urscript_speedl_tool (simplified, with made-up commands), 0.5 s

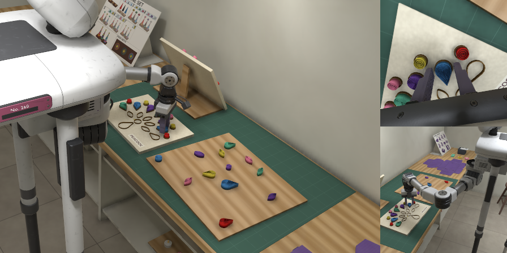R 15 1008 1500, 1 100 0, -30 0 -95, 37. Base. Camera 1843, 6 55 83, 99 -11 0

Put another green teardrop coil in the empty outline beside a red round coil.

speedl(in_tool([0.020, -0.001, -0.033, 0.00, 0.00, -0.06]), a=5)
rq_move(158)
set_base([0.000, 0.000, 0.000])
